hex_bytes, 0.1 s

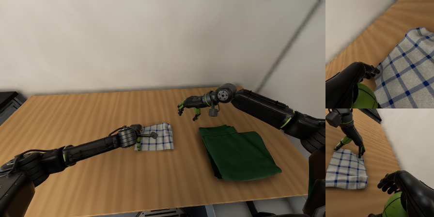R 127 484 415, -8 100 5, -89 -9 45, 60, tips 15 9 125, 21 84 125, 4 84 125, -13 85 122, -28 86 110. L -128 605 354, -1 100 2, 7 2 -100, 96, tips 15 11 123, 22 -105 125, 4 -107 125, -12 -106 122, -27 -101 104. Base. Head -6 46. Camera 1419, 0 72 70, 100 0 0

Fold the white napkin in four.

8008008008008008005F58008008008008008008008008008008008008008008007B88027FF800800800000800800800800800800800800800800800800800800800800800800800800
